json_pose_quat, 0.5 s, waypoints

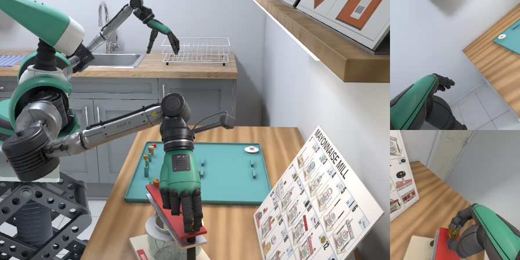R 323 -732 171, 5 -1 -100, -23 -97 0, 18, tips 15 31 124, 24 62 126, 6 64 125, -10 43 56, -22 42 51. L 530 395 293, 0 1 -100, -94 34 1, 96, tips 15 12 123, 21 -106 124, 4 -106 125, -13 -107 122, -28 -104 102. Base. Camera 107 -1458 640, 27 90 -35, 96 -29 0
{"right": {"position": [0.323, -0.732, 0.171], "rotation": [0.003, 0.993, -0.116, 0.024], "gripper": 0.018, "thumb": [0.015, 0.031, 0.124], "index": [0.024, 0.062, 0.126], "middle": [0.006, 0.064, 0.125], "ring": [-0.010, 0.043, 0.056], "little": [-0.022, 0.042, 0.051]}, "left": {"position": [0.530, 0.395, 0.293], "rotation": [0.000, -0.574, 0.819, 0.004], "gripper": 0.096, "thumb": [0.015, 0.012, 0.123], "index": [0.021, -0.106, 0.124], "middle": [0.004, -0.106, 0.125], "ring": [-0.013, -0.107, 0.122], "little": [-0.028, -0.104, 0.102]}, "base": [0.000, 0.000, 0.000]}

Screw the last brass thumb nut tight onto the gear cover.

{"right": {"position": [0.321, -0.730, 0.169], "rotation": [-0.003, 0.992, -0.124, 0.016], "gripper": 0.003, "thumb": [0.016, 0.035, 0.123], "index": [0.023, 0.059, 0.125], "middle": [0.006, 0.062, 0.124]}, "left": {"position": [0.529, 0.395, 0.293], "rotation": [0.001, -0.574, 0.819, 0.004]}}
